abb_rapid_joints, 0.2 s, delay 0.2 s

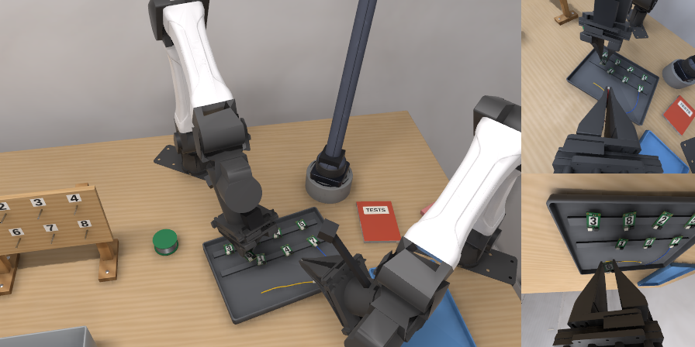R joints 45 -4 124 36 81 -14, 264 -76 59, 18 39 -90, -88 48 4, 17. L joints 18 12 113 57 37 87, 296 52 133, -27 -76 -60, -94 34 -1, 4. Camera 732 169 795, -64 -29 -71, -41 91 0
T_ROB_R: MoveAbsJ [44.8,-4.4,124.1,36.3,81.3,-14.0], vmax, fine, tool0;
T_ROB_R: g_MoveTo 16.9;
T_ROB_L: MoveAbsJ [18.1,11.6,113.3,57.1,36.6,86.8], vmax, fine, tool0;
T_ROB_L: g_MoveTo 3.8;

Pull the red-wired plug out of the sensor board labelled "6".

T_ROB_R: MoveAbsJ [43.6,3.0,120.1,42.0,85.8,-11.8], vmax, fine, tool0;
T_ROB_R: g_MoveTo 12.2;
T_ROB_L: MoveAbsJ [18.0,11.6,113.2,57.3,36.6,86.6], vmax, fine, tool0;
T_ROB_L: g_MoveTo 0.0;
